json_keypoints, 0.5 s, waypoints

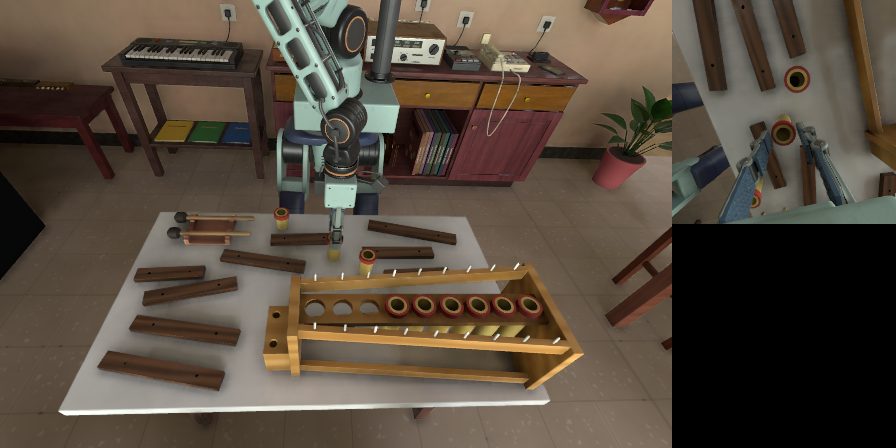R 368 1 830, 0 -1 -100, 100 0 0, 45. Base. Camera 882 -42 1376, -71 6 -71, 3 100 5
{"arm": {"points": [368.3, 2.0, 949.6, 335.6, 1.3, 829.7, 400.5, 1.4, 829.6]}, "base": [0.0, 0.0, 0.000]}

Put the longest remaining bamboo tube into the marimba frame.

{"arm": {"points": [367.9, 2.2, 952.3, 343.0, 1.6, 832.3, 392.8, 1.6, 832.3]}, "base": [-0.1, 0.0, 0.000]}
